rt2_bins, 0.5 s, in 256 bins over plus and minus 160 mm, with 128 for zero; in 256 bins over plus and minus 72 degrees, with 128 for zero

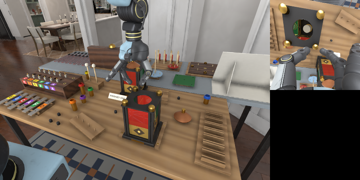R 555 -200 238, 0 0 -100, 4 100 0, 31, tips 0 -28 176, 30 121 161, 0 26 178, -30 124 157. Base. Camera 11 -362 541, 81 25 -53, 27 -96 -4

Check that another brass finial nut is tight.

0 127 129 107 128 128 128 203 128 128 128 128 128 128 128 128 128 128 128 128 128 128 128
